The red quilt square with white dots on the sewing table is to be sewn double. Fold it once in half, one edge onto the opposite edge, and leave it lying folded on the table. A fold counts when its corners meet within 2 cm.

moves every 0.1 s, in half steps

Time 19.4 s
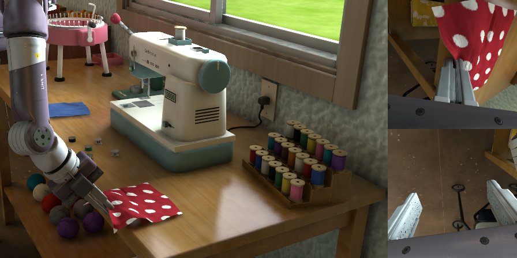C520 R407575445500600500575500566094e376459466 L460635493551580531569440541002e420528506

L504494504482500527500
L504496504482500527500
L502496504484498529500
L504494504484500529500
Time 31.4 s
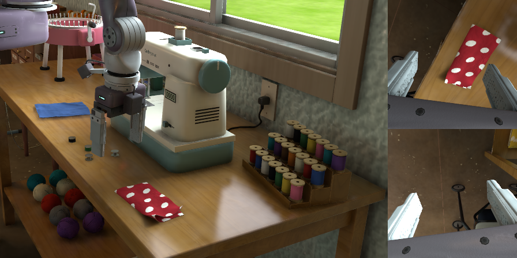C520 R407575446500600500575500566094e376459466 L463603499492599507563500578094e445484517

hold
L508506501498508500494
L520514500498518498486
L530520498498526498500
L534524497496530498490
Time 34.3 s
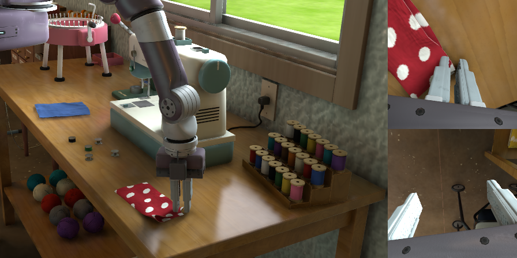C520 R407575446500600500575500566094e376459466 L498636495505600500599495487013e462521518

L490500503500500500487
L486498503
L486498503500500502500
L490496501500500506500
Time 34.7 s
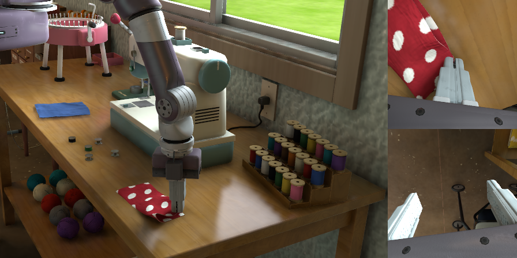C520 R407575446500600500575500566094e376459466 L495636496503600500599497487002e462520518

L494496500501500508500
L498498500498500506500
L498498500
L500496494500504500500
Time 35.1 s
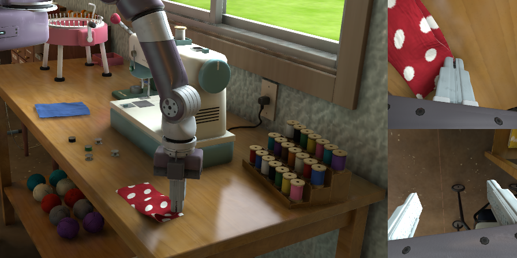C520 R407575446500600500575500566094e376459466 L495636496500600499599500487002e463521518

L501494490502508500500
L501496488500510500500
L501498486500508500500
L499498492500504500500
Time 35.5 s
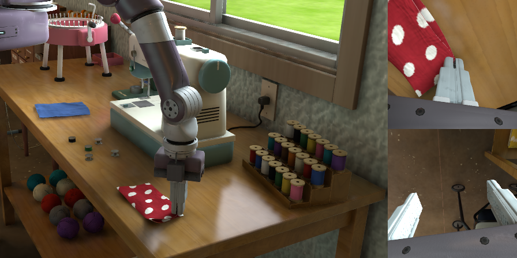C520 R407575446500600500575500566094e376459466 L496636493500600500598500481002e462522517

hold
hold
hold
L504498500500500500511
L510498497500500500522
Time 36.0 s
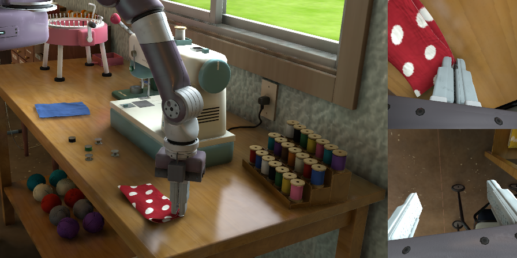C520 R407575446500600500575500566094e376459466 L497636492500600500598500480021e463522517

L510496497
L506492500
L502480502
L498470502500500498504
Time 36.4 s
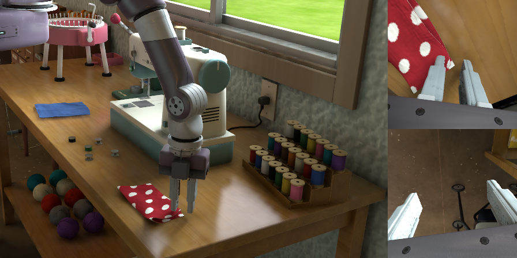C520 R408575446500600500575500566094e376459466 L498633492500600500598500480028e463521517

L496466500
L496468500
L498480500
hold
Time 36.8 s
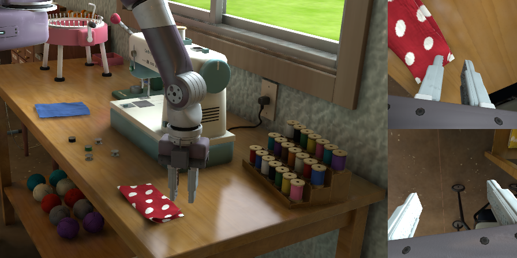C520 R407575446500600500575500566094e376459466 L498628492500600500598500480028e463515517

hold
hold
L482504503500496494481
L470512506497490488472
L474522504497490488500
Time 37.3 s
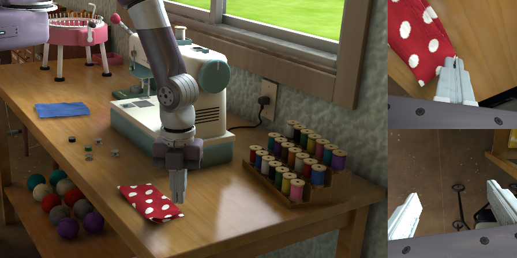C520 R408575446500600500575500566094e376459466 L495630493504600499599495484000e461514516

L482530501499494492500
L490532501
L498524500500498498514
L506510500
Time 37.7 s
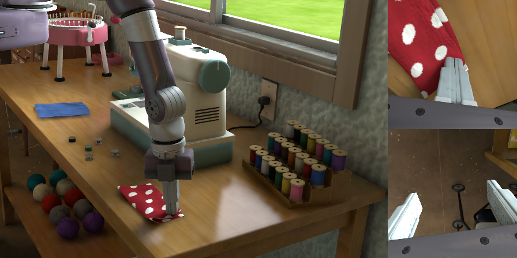C520 R407575446500600500575500566094e376459466 L493637493508600499599492487013e459519516

L510500501
hold
L504502500500500502500
L502504500501500510500
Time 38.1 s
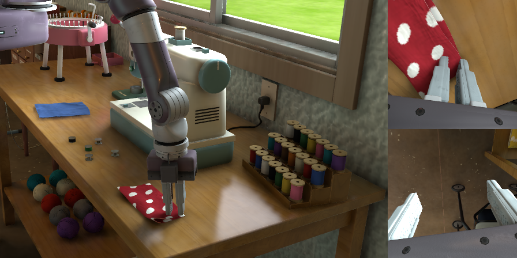C520 R407575446500600500575500566094e376459466 L494637493507600499599493487014e460520516

L500508502501500518500
L498506502501502516500
L498506502
hold
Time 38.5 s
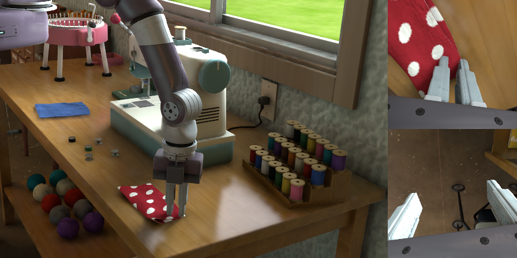C520 R407575446500600500575500566094e377459466 L495637493498600500599502487014e463523516

hold
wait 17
L498502502500500500503
L500486502
L502470502500500498512
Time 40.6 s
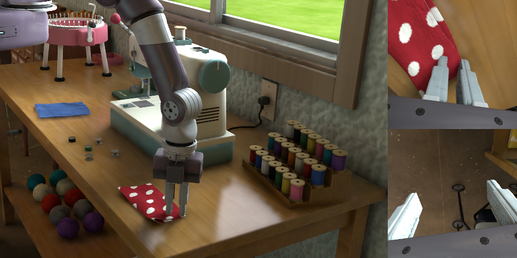C520 R407575446500600500575500566094e376459466 L495636493498600500599502487017e463522516

L508458499500500496500
L512458499500500496500
L508474499
hold
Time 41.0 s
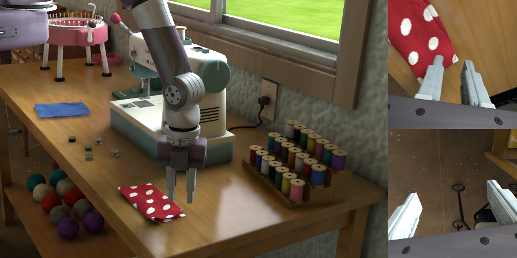C520 R407575446500600500575500566094e376459466 L497629493500600500599500487028e463515517

hold
L486506503499500492480
L476516506499500486472
L480524504497500488500
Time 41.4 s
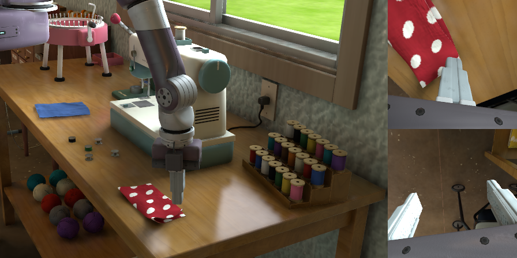C520 R408575446500600500575500566094e376459466 L495631493505600500599495487000e461515516

L490528501498500494500
L496526500
L500520500500500498513
L506508500500500494500
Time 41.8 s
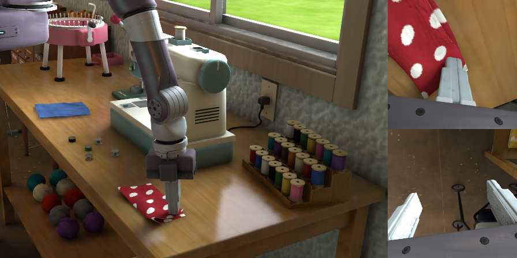C520 R407575446500600500575500566094e376459466 L494637493508600499599492487000e460519516

L510498499499500490525
L508500501500500498500
L508502501501500508500
L508504501503500512500
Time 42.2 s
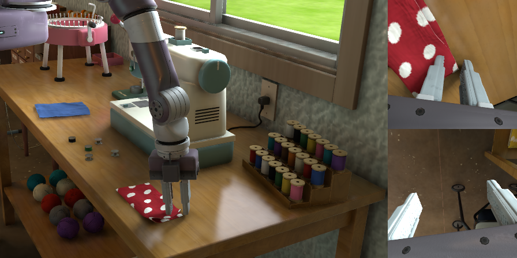C520 R407575446500600500575500566094e376459466 L496636493509600499599491487025e461520516

L504504500503500514500
L500504500501500516500
L498504500501500516500
L498504502501500510500
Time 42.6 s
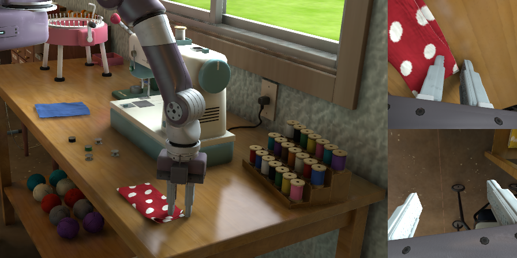C520 R407575446500600500575500566094e376459466 L497637493497600501599503487025e464524516

hold
hold
L498482502
L496462502500498500508
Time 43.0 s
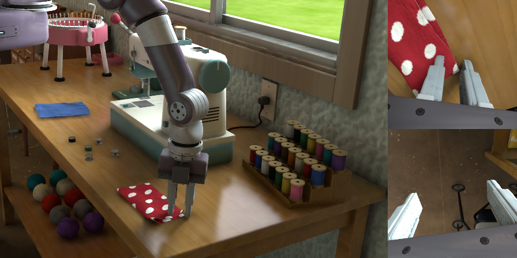C520 R407575446500600500575500566094e376459466 L497636493495600501599505487025e464523517

L492444503500494500500
L482438503502488500509
L470446504504478500500
L462460507504468500508
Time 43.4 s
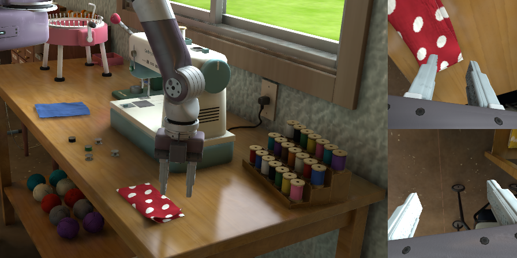C520 R407575446500600500575500566094e376459466 L493624494496600501600504497042e462510517

L460468507504466500500
L458472507504466502508
L458472507504464502500
L458470507504464502508
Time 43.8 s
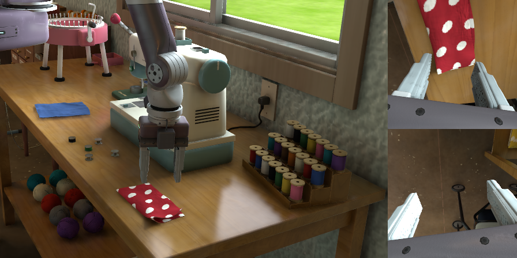C520 R407575446500600500575500566094e376459466 L485618495496600503597503523058e458501516

L458470507504466502500
L458470507504466502509
L458472507504466502500
L458470507504466502508
